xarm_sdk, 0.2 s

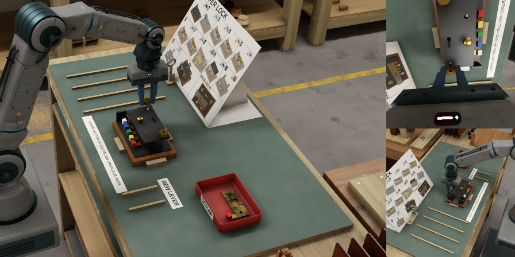R 518 109 992, 0 1 -100, -100 4 0, 24. Base. Camera -87 -1337 2104, 37 70 -61, 90 -43 6
arm.set_servo_cartesian([517.6, 108.7, 992.2, 179.9, 0.3, -92.6])
arm.set_gripper_position(187)
base.move(0.0, 0.0, 0.0)

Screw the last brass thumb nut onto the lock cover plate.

arm.set_servo_cartesian([517.3, 103.9, 991.5, 180.4, 0.6, -92.6])
arm.set_gripper_position(124)
